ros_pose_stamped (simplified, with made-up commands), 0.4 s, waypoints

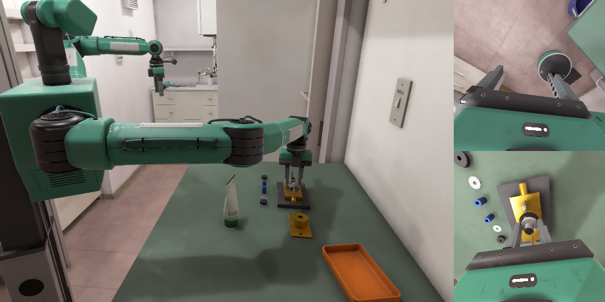R 763 -168 1069, 0 0 -100, 86 -51 0, 34. L 419 525 1318, 0 0 -100, 0 -100 0, 110. Base. Camera 189 -931 1546, 35 86 -36, 92 -38 -1
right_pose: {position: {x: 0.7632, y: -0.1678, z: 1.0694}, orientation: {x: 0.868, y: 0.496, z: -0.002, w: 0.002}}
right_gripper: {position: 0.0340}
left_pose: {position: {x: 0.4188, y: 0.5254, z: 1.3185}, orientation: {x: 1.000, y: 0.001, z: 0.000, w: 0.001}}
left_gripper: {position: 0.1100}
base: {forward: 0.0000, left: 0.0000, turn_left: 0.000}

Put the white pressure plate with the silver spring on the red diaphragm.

right_pose: {position: {x: 0.7620, y: -0.1687, z: 1.1269}, orientation: {x: 0.868, y: 0.496, z: -0.003, w: 0.001}}
right_gripper: {position: 0.0281}
left_pose: {position: {x: 0.4183, y: 0.5252, z: 1.3187}, orientation: {x: 1.000, y: 0.001, z: 0.000, w: 0.000}}
